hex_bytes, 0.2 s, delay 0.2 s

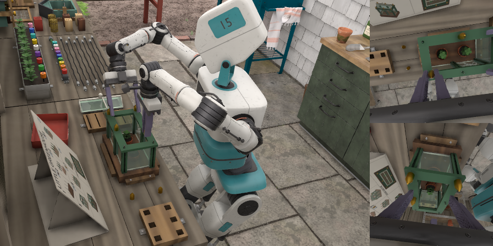R -144 891 1297, 25 79 -57, 92 -1 39, 100. L -46 872 1149, 0 100 1, -39 -1 92, 17. Base. Camera 1079, 7 58 81, 99 -11 0

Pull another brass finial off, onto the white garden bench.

7D87F17E97D18C377988E8865E28CE800800800FFF800800800
